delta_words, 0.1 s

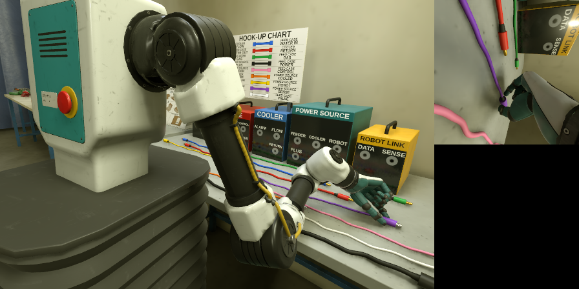R 458 361 586, 53 67 -52, 70 0 72, 13, tips 15 27 125, 15 66 126, 6 44 74, -10 40 66, -22 39 60. Base. Camera 377, 1 28 96, 100 -3 0

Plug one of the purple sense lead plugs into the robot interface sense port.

R down 7 open 1t500500500i500500500m500500499r500500500l500500500 B500500500
